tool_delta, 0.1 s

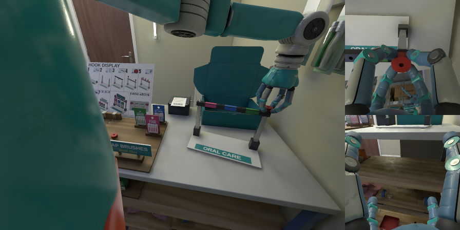R 223 410 -20, -7 -5 100, 68 73 9, 126, tips 0 -73 123, 72 0 123, 0 72 123, -72 0 123. L 316 192 376, 0 100 0, 91 0 41, 21, tips 0 17 123, 18 0 123, 0 -18 122, -16 0 122. Base. Head 57 30. Camera 1225, 0 50 86, 100 0 0

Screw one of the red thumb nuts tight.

R500500500i500500500m500500500 L502500499500500500486t500489494i484500491m500515493r513500493 B500500500 E499500
